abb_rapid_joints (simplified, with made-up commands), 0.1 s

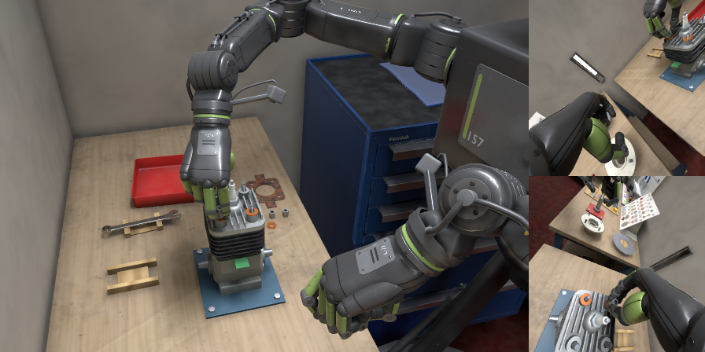R joints 101 51 -102 98 108 -53 -22, 502 -164 206, -2 -5 -100, 44 90 -5, 4, tips 15 35 124, 24 52 125, 6 56 125, -10 43 56, -22 42 51. L joints 100 54 -93 128 67 -68 57, 435 135 233, 1 0 -100, -92 39 0, 18, tips 17 -23 106, 17 -70 108, 6 -44 74, -10 -40 66, -21 -39 60. Torso joints 433. Base. Camera 666 439 706, -31 -76 -57, -93 38 0
T_ROB_R: MoveAbsJ [100.9,50.5,-102.1,97.7,108.4,-53.1,-22.3], v10, fine, tool0;
T_ROB_R: g_MoveTo 3.9;
T_ROB_R: Set_thumb [15.0,35.1,124.0];
T_ROB_R: Set_index [24.1,51.9,125.2];
T_ROB_R: Set_middle [6.3,56.1,124.6];
T_ROB_R: Set_ring [-10.3,42.9,56.1];
T_ROB_R: Set_little [-22.0,41.8,50.7];
T_ROB_L: MoveAbsJ [100.0,54.1,-93.3,127.9,66.8,-68.0,56.8], v10, fine, tool0;
T_ROB_L: g_MoveTo 18.3;
T_ROB_L: Set_thumb [17.0,-23.5,106.4];
T_ROB_L: Set_index [17.3,-69.7,107.5];
T_ROB_L: Set_middle [6.5,-43.8,74.1];
T_ROB_L: Set_ring [-9.7,-40.4,65.8];
T_ROB_L: Set_little [-21.0,-39.3,59.5];
Set_torso [432.9];
Set_base [0.0,0.0,0.0];

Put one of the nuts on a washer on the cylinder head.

T_ROB_R: MoveAbsJ [107.1,51.2,-109.5,105.5,92.4,-47.6,10.7], v400, fine, tool0;
T_ROB_R: g_MoveTo 0.0;
T_ROB_R: Set_thumb [17.6,48.9,119.3];
T_ROB_R: Set_index [22.4,45.0,122.7];
T_ROB_R: Set_middle [6.2,50.4,121.9];
T_ROB_R: Set_ring [-10.7,42.4,55.8];
T_ROB_R: Set_little [-21.6,41.8,50.6];
T_ROB_L: MoveAbsJ [100.0,54.1,-93.2,127.9,66.9,-68.0,56.7], v10, fine, tool0;
T_ROB_L: g_MoveTo 18.5;
T_ROB_L: Set_thumb [17.2,-22.9,106.5];
T_ROB_L: Set_index [17.3,-69.8,107.5];
T_ROB_L: Set_middle [6.5,-43.9,73.6];
T_ROB_L: Set_little [-20.7,-39.3,59.7];
Set_base [0.0,-0.1,0.0];
